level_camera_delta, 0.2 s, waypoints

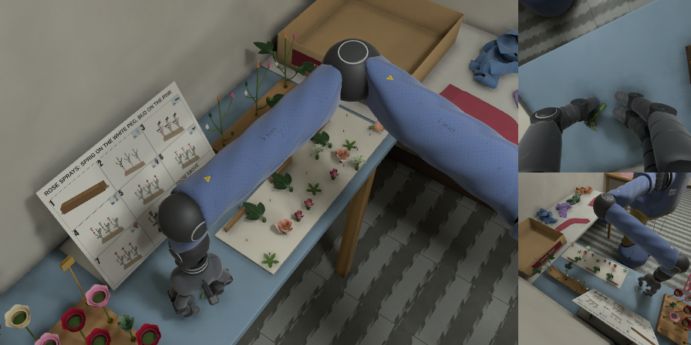R -130 1159 556, 1 100 5, -89 3 -46, 28, tips 0 -25 176, 15 25 178, -15 25 178. Base. Camera 1183, 0 78 62, 100 0 0

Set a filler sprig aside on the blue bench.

R499499492500500500501t500500500i500503501m500501500 B500500500
